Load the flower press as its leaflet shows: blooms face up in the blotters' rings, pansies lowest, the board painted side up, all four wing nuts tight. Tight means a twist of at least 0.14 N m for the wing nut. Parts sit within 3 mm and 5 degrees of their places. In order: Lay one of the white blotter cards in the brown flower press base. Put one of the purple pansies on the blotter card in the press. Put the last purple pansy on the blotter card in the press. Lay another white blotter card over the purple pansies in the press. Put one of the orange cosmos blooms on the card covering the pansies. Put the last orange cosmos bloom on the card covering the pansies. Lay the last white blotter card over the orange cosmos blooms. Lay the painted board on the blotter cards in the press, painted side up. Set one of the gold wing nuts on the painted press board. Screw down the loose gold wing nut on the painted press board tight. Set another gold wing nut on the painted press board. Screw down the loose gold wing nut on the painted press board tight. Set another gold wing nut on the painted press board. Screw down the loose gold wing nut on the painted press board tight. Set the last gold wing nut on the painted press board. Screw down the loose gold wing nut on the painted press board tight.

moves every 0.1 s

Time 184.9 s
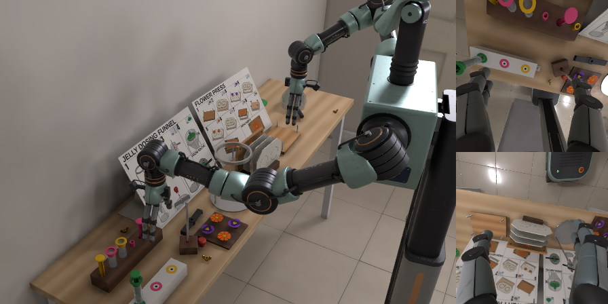C534 R567736661500600500469500405126t500425646i512574647m488574647e638642676 L453757531500600500531500595126t500575645i512426647m488426647e529709507

R502499499 L501499499
R502496499 L501497499
R502489499e498488499 L501490499e499489500
R502481499e497479499 L501481499e499481500
R503475499e499476499 L501475498e499476500
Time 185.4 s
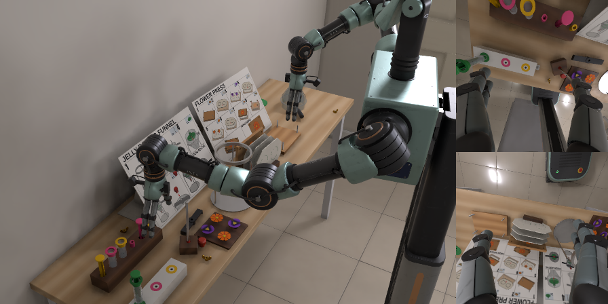C534 R567731661500600500469500405126t500425646i512574647m488574647e638639676 L453752531500600500531500595126t500575645i512426647m488426647e529705507

R503473498e501478500 L502473498e498476500
R502474498e500477499 L502474498e498476500
R502479499e497476499 L501479499e499478500
R502480499e497476499 L500481499e499478500
R502479499e497476499 L500480499e499477500
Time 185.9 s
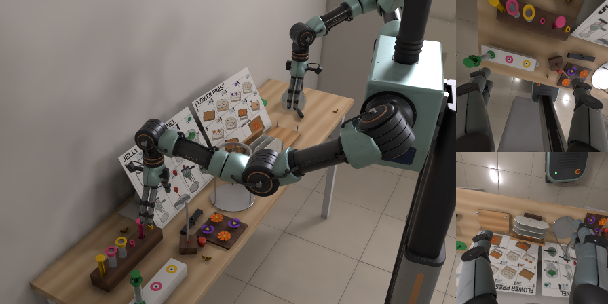C534 R567720661500600500469500405126t500425646i512574647m488574647e639628676 L453741531500600500531500595126t500575645i512426647m488426647e528694507

R502483499e495475499 L501483499e500478500
R502490499e494480499 Le500485500
Re495489500
L502500498
hold
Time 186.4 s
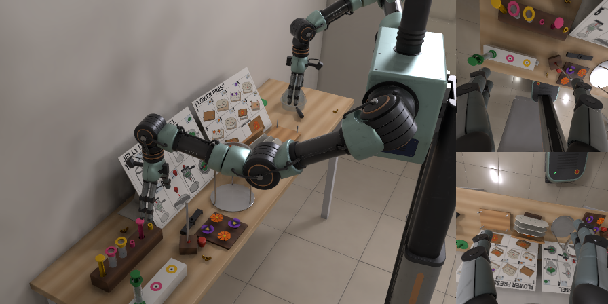C534 R567715661500600500469500405126t500425646i512574647m488574647e638622676 L453737531500600500531500595126t500575645i512426647m488426647e529689507

hold
hold
R502499497499500501500
R501501493497500502500
R498504487493500503500
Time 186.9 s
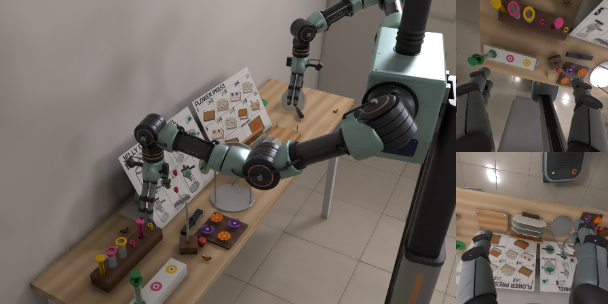C534 R567716660499600498469498405126t500425646i512574647m488574647e639624676 L453737531500600500531500595126t500575645i512426647m488426647e529689507

R494506480489500505500
R491507474485501508500
R487507469481502511500
R483505466478503514500
R479501466477504516500
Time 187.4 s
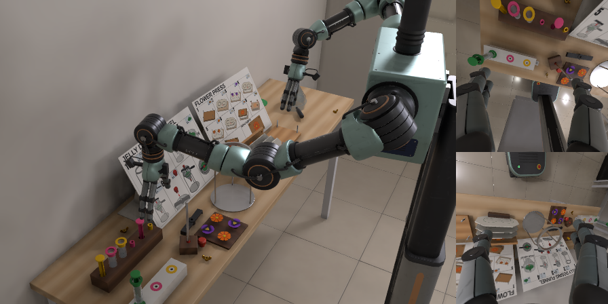C534 R560720646483594469470465411126t500425646i512574647m488574647e642634678 L453737531500600500531500595126t500575645i512426647m488426647e529689507

R475497467475507518500
R471493472475510520500e516536499
R467489479476515522500e518545496
R467487489477519523500
R470488502479522522500 L501498499
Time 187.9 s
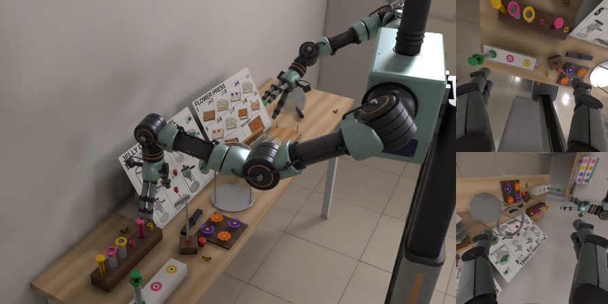C534 R540715633439555443477419447126t500425646i512574647m488574647e649652677 L453737531500600500531500595126t500575645i512426647m488426647e529689507

R472492514481527520500
R478499524483529516500
R485506532486531512500
R493516538487533507500
R502525538489532502500
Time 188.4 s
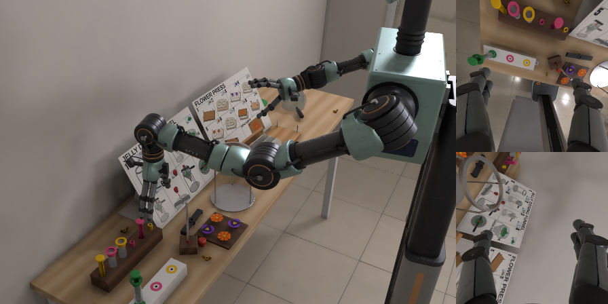C534 R530718650406526477477404484126t500425646i512574647m488574647e660675667 L453737531500600500531500595126t500575645i512426647m488426647e529689507

R510534536490531498500
R516538531491528495500
R521541525491525492500
R524543518491521490500
R525541510492517489500
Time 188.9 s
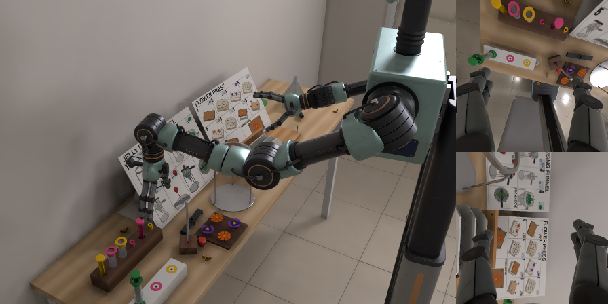C534 R539741665408537515465408514126t500425646i512574647m488574647e667691653 L453737531500600500531500595126t500575645i512426647m488426647e529689507

R524536505493514490500
R521530501494511491500
R517523499495508493500
R512515498496505495500
R507507498498502497500
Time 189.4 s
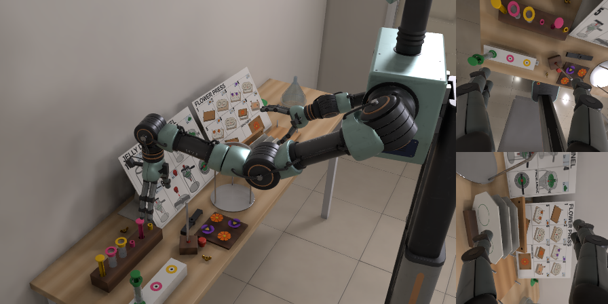C534 R548755666417551524456415529126t500425646i512574647m488574647e671697644 L453737531500600500531500595126t500575645i512426647m488426647e528689507

hold
hold
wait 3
R501497498
R502496498
hold
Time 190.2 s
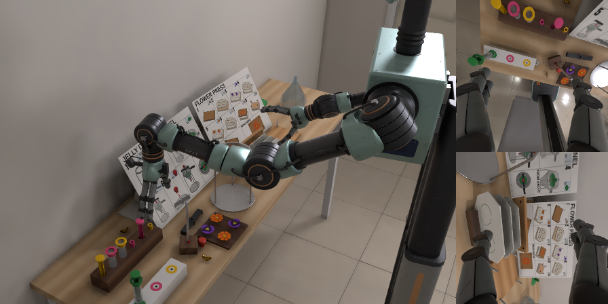C534 R548755665418551524456415529126t500425646i512574647m488574647e671697645 L453737531500600500531500595126t500575645i512426647m488426647e528689507

hold
R501499499499501500500t500501500i500499500m500499500
R499501498494505497500t500509500i500491500m500491500
R497502497488509493500t500512500i500488500m500488500
R495504495486511488500t500511500i500489500m500489500
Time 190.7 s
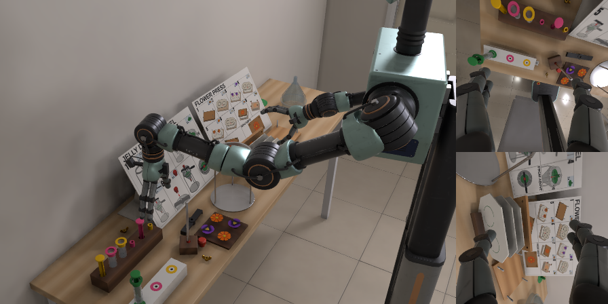C534 R548755665422557525454420539115t500433646i512565647m488565647e669698644 L453736531500600500531500595126t500575645i512426647m488426647e528689507

R493506494486511484500t500508499i500490499m500490499
R492506494488508482500t500506500i500489500m500489500
R492505494489505480500t500506500i500489500m500489500
R493505496491502479500t500506500i500488500m500488500
R494505496493500478500t500507500i500489500m500489500
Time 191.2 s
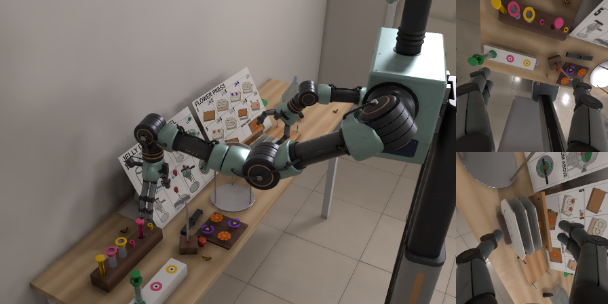C534 R544760663449584519438449560088t500444646i512549647m488549647e653709641 L453737531500600500531500595126t500575645i512426647m488426647e529689507

R494504497494498478500t500508500i500489500m500489500
R494503496493497478500t500509500i500488500m500488500
R495503496493497478500t500509500i500488500m500488500
R495503496493496478500t500509500i500488500m500488500
R496503497494496480500t500509500i500488500m500488500
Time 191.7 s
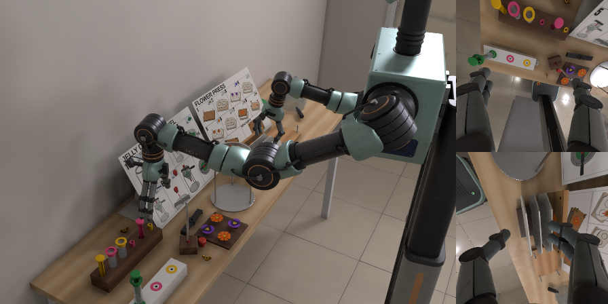C534 R541763661485599505422485560058t500457646i512532647m488532647e626717635 L453737531500600500531500595126t500575645i512426647m488426647e529689507

R497502497495496484500t500511500i500487500m500487500
R499500497497498491500t500512500i500487500m500487500
Rt500512500i500494500m500494500
Rt500513500i500494500m500494500
Rt500513500
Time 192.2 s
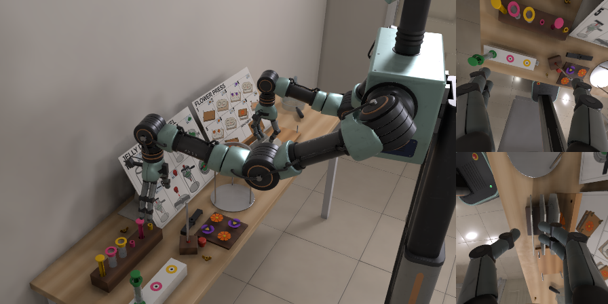C534 R540763660500600500418500558027t500474646i512518647m488518647e615716633 L453737531500600500531500595126t500575645i512426647m488426647e529689507

Rt500503499i500497499m500497499
Rt500508497i500492497m500492497
Rt500503499i500498499m500498499
Rt500509498i500495499m500495499
Rt500512496i500492497m500492497
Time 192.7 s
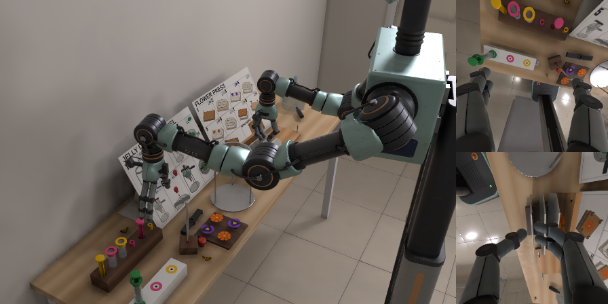C534 R540763660500600500418500558010t500484644i512511645m488511645e615716633 L453737531500600500531500595126t500575645i512426647m488426647e529689507

Rt500500501i500503501m500503501
hold
Rt500494503
hold
hold
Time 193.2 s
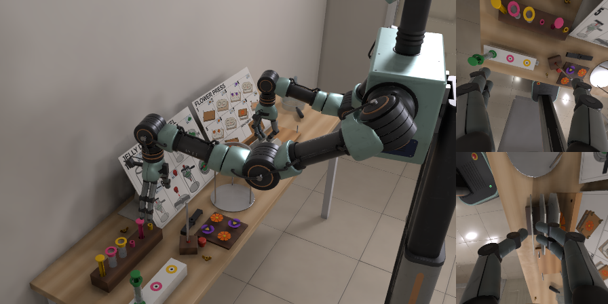C534 R540763660500600500419500558012t500485645i512514646m488514646e615716633 L453737531500600500531500595126t500575645i512426647m488426647e529689507

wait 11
R501500500
hold
hold
hold
R501506499
R501513499
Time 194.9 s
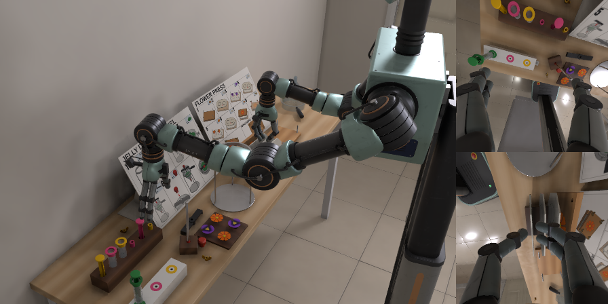C534 R540766660500600500419500558012t500485645i512514646m488514646e615716633 L453737531500600500531500595126t500575645i512426647m488426647e529689507

R501518499
R501518499
R501518498
R501517499
R501515499
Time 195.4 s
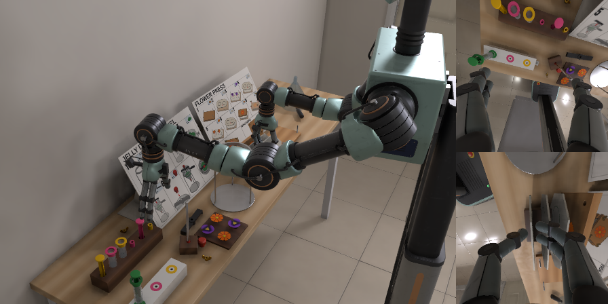C534 R540775660500600500418500558012t500485645i512514646m488514646e615717631 L453737531500600500531500595126t500575645i512426647m488426647e529689507

R502512499
R501506499
hold
hold
Ri500501501m500501501
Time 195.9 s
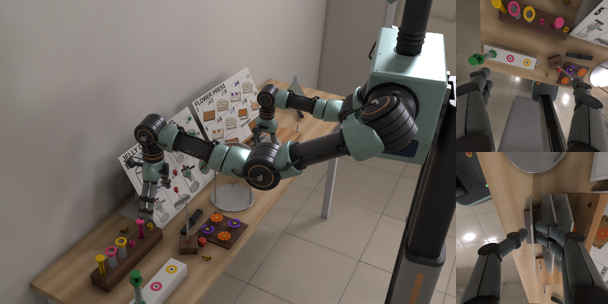C534 R541777660499600501419499558012t500485645i512513646m488513646e615718630 L453737531500600500531500595126t500575645i512426647m488426647e529689507

Rt500504501i500498501m500497501
Ri500497501m500497501
Rt500505500i500496500m500496500
Rt500506500i500495500m500495500
Rt500506500i500495500m500495500
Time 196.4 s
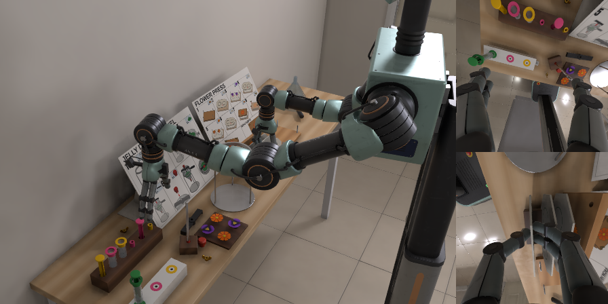C534 R540778660500600500419500558001t500491646i512508647m488509647e615718630 L453737531500600500531500595126t500575645i512426647m488426647e529689507

Rt500501500i500498500m500498500
Rt500508496i500494497m500494497
Rt500516490i500488493m500488493
Rt500522486i500484491m500484491
R501498499t500521488i500485492
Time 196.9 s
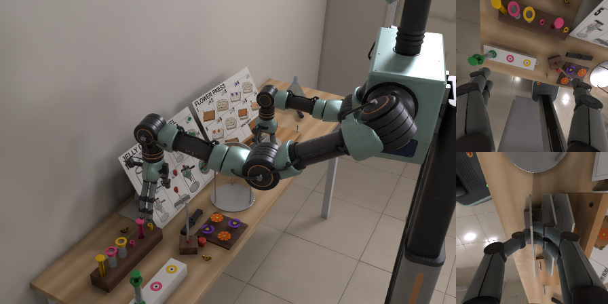C534 R540778660500600500419500558000t500493645i512507646m488507646e615718630 L453737531500600500531500595126t500575645i512426647m488426647e529689507

R501490499i500484493
R502481499
R504473496500500499500
R507468491499500499500
R512468483496498500500
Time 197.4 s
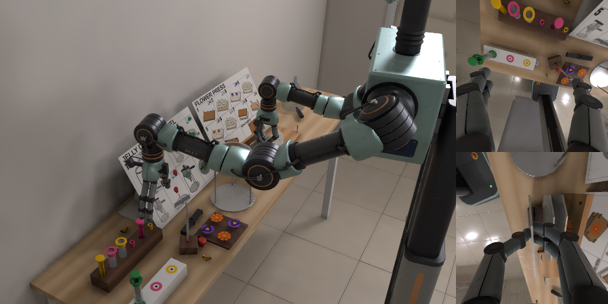C534 R542766658500600499418500558000t500493645i512507646m488507646e616717631 L453737531500600500531500595126t500575645i512426647m488426647e529689507

R516470476492497501500
R516479474490498503500
R513487476489499506500
R508494485
R503497494496500502500
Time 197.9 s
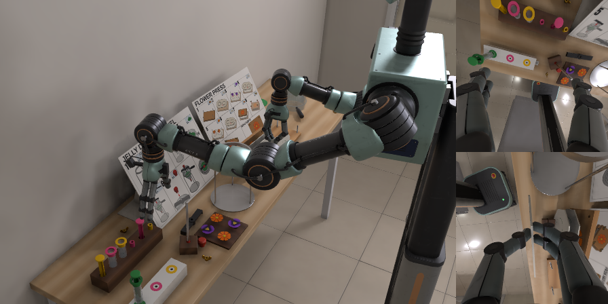C534 R548759647494599486417503555000t500493645i512507646m488507646e627716636 L453736531500600500531500595126t500575645i512426647m488426647e529689507

hold
hold
hold
hold
Lt500502499i500498499m500498499
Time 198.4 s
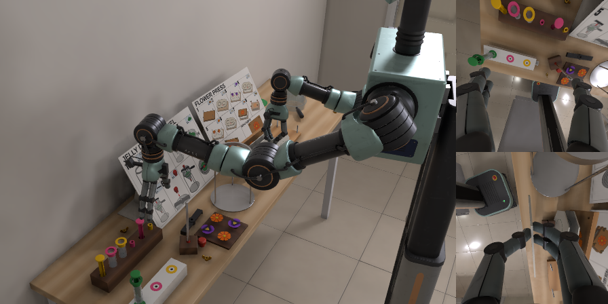C534 R548759647494598484417504555000t500493645i512507646m488507646e627716636 L453737531500600500531500595126t500575645i512426647m488426647e529689507

Lt500509495i500491496m500491496
Lt500518488i500481489m500481489
Lt500523483i500476485m500476485
R501499499 Lt500519485i500480486m500480486
hold
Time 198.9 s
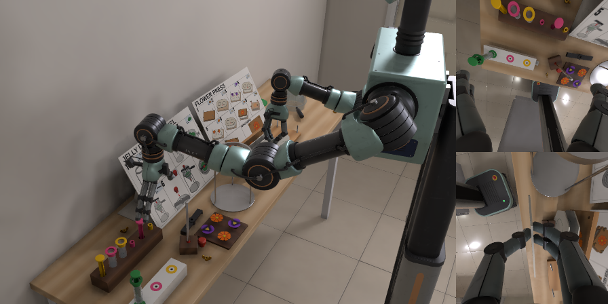C534 R548759647494598484417504555000t500493645i512507646m488507646e627716636 L453737531500600500531500595126t500600628i512401631m488401631e529689507

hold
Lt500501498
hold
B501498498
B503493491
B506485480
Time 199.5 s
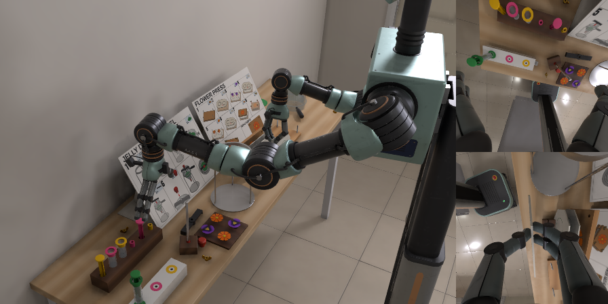C534 R549758648494599484417503556000t500493645i512507646m488507646e628716637 L453737533500600500532500595126t500601626i512398629m488398629e528689509

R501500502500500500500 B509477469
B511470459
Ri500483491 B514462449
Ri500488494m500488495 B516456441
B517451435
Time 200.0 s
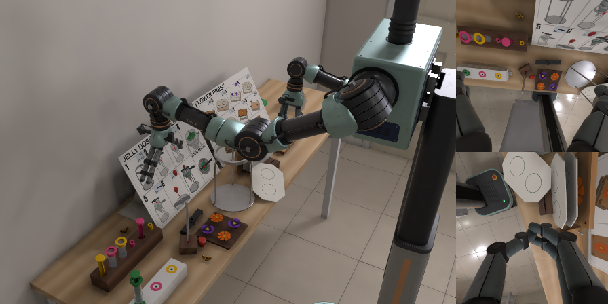C534 R564758674492599486426503567000t500499642i512503644m488503644e644716654 L454737573500600500544500590126t500601626i512398629m488398629e525689543

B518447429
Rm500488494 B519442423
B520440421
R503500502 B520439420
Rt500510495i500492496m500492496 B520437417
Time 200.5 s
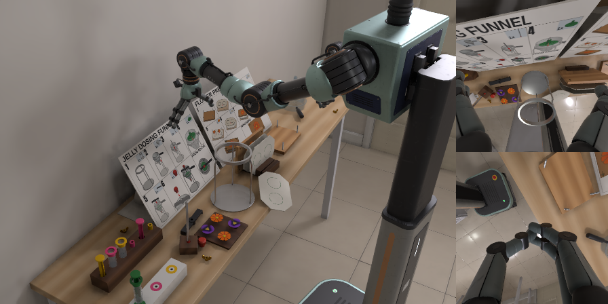C534 R605759717488599488446504584000t500499642i512503645m488503644e678716677 L472737650500600500567500574126t500601626i512398629m488398629e533689603

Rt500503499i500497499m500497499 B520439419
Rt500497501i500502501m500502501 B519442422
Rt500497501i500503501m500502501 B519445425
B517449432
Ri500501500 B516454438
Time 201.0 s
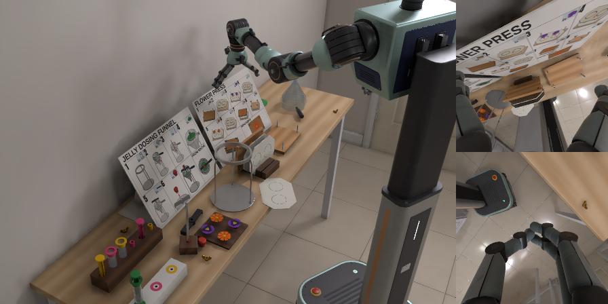C534 R665759751485598492475504597000t500496644i512505646m488504646e717716689 L517737728500600499587501550126t500601626i512398629m488398629e557689659

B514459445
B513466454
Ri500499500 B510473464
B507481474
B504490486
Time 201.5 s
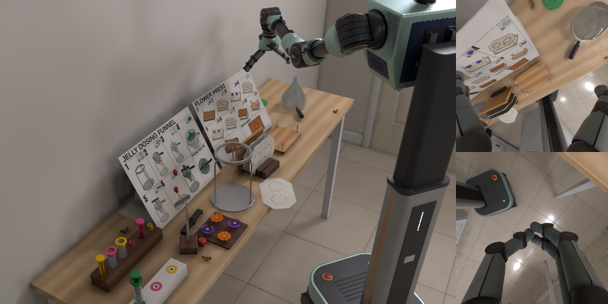C534 R698759760483598495490504599000t500495644i512505646m488504646e740716691 L549737761499600499593501536126t500601626i512398629m488398629e577689686

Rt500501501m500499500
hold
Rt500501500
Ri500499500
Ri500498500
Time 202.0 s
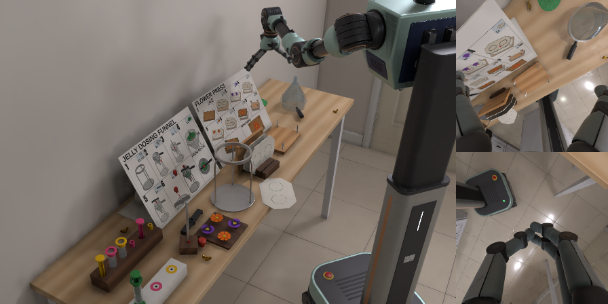C534 R699758760484599495491503600000t500496644i512505646m488504646e740716691 L549737761500600500594500535126t500601626i512398629m488398629e578689687

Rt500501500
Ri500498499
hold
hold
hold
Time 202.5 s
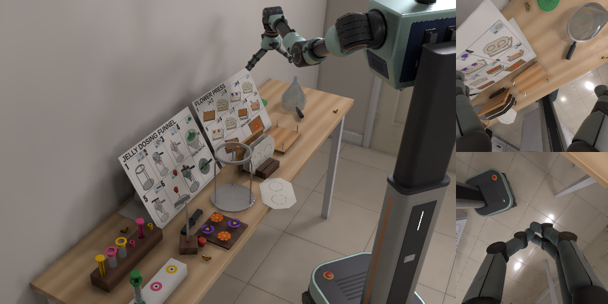C534 R699759760484599495491504600000t500496645i512505646m488504646e741716691 L550737762500600500594500535126t500601626i512398629m488398629e578689688

R484502500499505506500 L512511494501506497500t500498502i500503501m500503501
R469506501498510512500 L526524489502512495500t500489509i500512507m500512507
R456508501496513516500 L536535485503516493500t500488510i500513508m500513508
R452508501495515518500 L538538483504518493500t500489509i500513508m500513508
R449508501493517519500 L541540481504519492500t500491508i500510507m500510507
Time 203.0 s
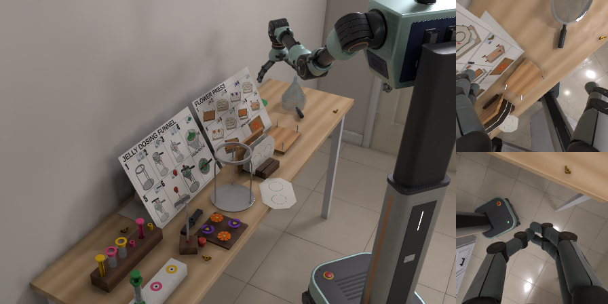C534 R685761761466594494504507600000t500496645i512505646m488504646e733719690 L561747758508600502598492518126t500592634i512409636m488409636e584700680

R449509501492519519500 L541540480505518492500t500497502i500503502m500503502
R451508501490519518500 L537534483505514493500t500498501i500502501m500502501
R453508500488519518500 L532528486504510495500t500494503i500503501m500503501
R454508500485520517500 L519516492502505497500t500487506i500509504m500509504
R456508500483520516500 L507506496t500501500i500499500m500499500
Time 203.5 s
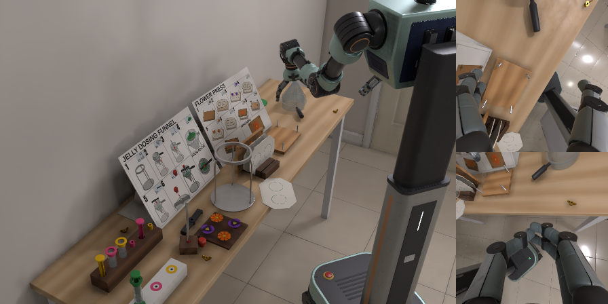C534 R656766762433574495534536587000t500496645i512505646m488504646e721722689 L581766750520598506598481491126t500581641i512418641m488418641e593711670

R457507500482519515500 Lt500496502i500504502m500504502
R457507499481518515500 Lt500505498i500497499m500497499
R458507498480517515500 Lt500497502i500502501m500502501
R457507498479517515500 Lt500504498i500498499m500498499
R457507498479516514500
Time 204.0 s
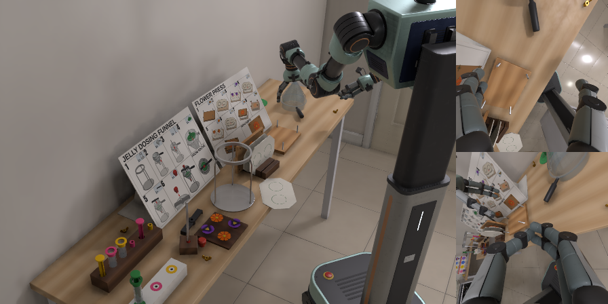C534 R635770762416554497543570558000t500496645i512505646m488504646e708722690 L581766750520598506598480491126t500581642i512419642m488419642e593711670

R454507498478515515500
R451507499478514515500 Li500499500m500499500
R450507499480514515500
R451506498484513513500
R458506497489510510500
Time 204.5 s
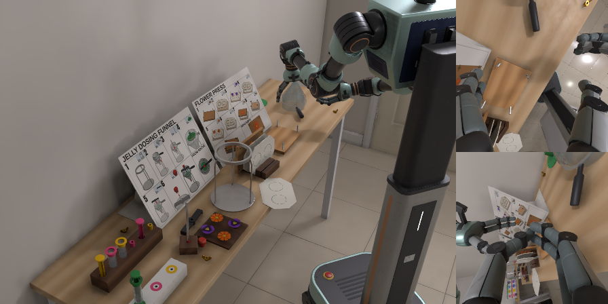C534 R606774762404527506528595512000t500496645i512505646m488504646e692716697 L581766750520598506598480491126t500585640i512417641m488417641e593711670

R476503498494506505500
R492500499
R501499499500500500500 L501498499
hold
hold
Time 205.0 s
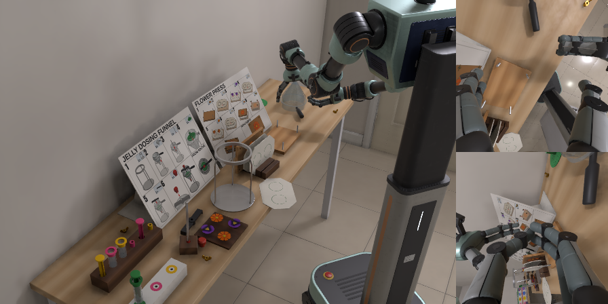C534 R600775762403523509523597506000t500496645i512505646m488504646e688713702 L581766750520598506598480491126t500585640i512417641m488417641e593711670

hold
hold
hold
hold
R502497498 L501498498
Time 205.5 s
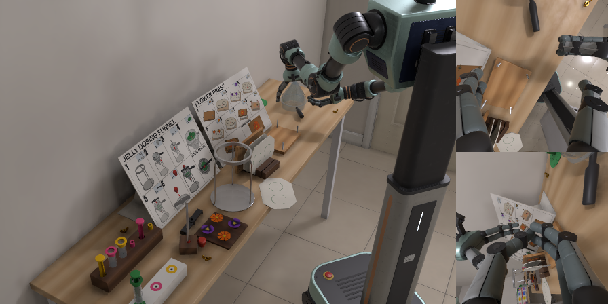C534 R600775762403523509524597506000t500496645i512505646m488504646e688713702 L581766750520598506598480491126t500585640i512417641m488417641e593711670

hold
hold
hold
R513499486505497502500 L504490485505502498500
R525500473510494504500 L508481470511505495500
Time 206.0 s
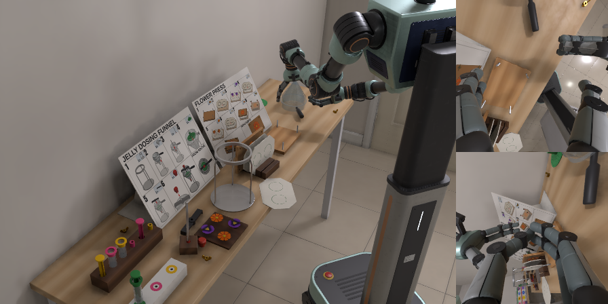C534 R602775761403522508523597509000t500496645i512505646m488504646e690715698 L581765748522597509597479490126t500585640i512417641m488417641e594713667

R532499461513493505500 L511475458514507494500
R534496457515493505500 L513471454516509495500
R534496455515494505500 L513471454518511496500
R534496453514494505500 L514470453519513497500
R533495453512495504500 L514470454519515499500
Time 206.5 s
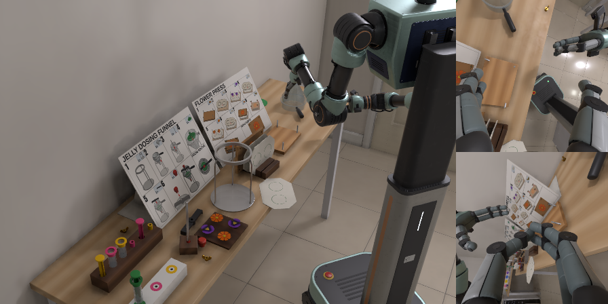C534 R619773738401513501513593535000t500496645i512505646m488504646e704724675 L588750726532589532592479467126t500585640i512417641m488417641e595724636

R533494451511496504500 L515469454520516500500
R533493449511497504500 L516471456519515502500
R532493450509497504500 L514474462516513502500
R533493450508496504500 L510483476510509501500
R532493452506496503500 L505493491504504500500
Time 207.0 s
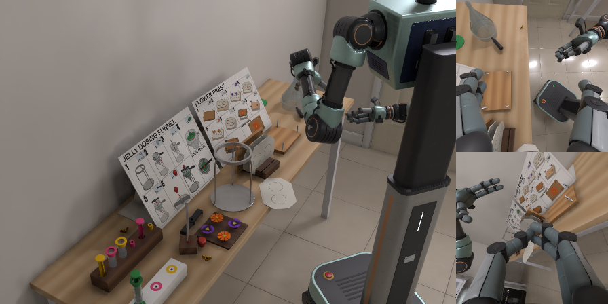C534 R636770712400508497505585552000t500496645i512505646m488504646e718724651 L594737706539578549582495442126t500585640i512417641m488417641e584721606

R529493457505497503500
R526494463503498503500
R517496476502499502500
R506498490
hold
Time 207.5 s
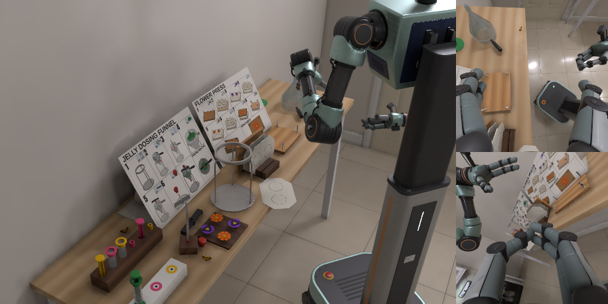C534 R647768697400505494501582557000t500496645i512505646m488504646e728719639 L595736706540578549581496442126t500585640i512417641m488417641e583721605

hold
hold
hold
R500500500
R500501500 L501499500
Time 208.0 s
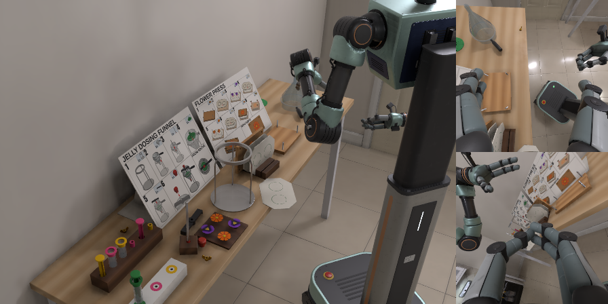C534 R647768697400505494501582557000t500496645i512505646m488504646e727719639 L595737706540578549581495442126t500585640i512417641m488417641e583721605

hold
hold
hold
B500501500
B500507500
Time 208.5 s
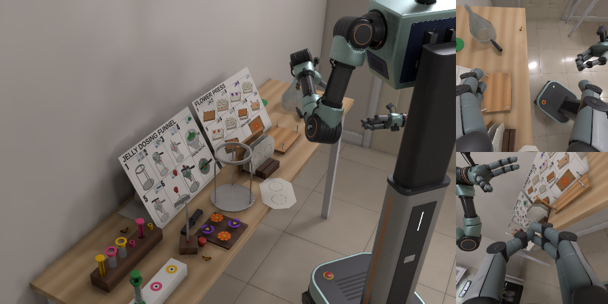C534 R646768697400505494501582557000t500496645i512505646m488504646e727719639 L595737706540578549581495442126t500585640i512417641m488417641e583721605

B499517500
B499528500
R496499498 B499539500
B499548500
B498555500
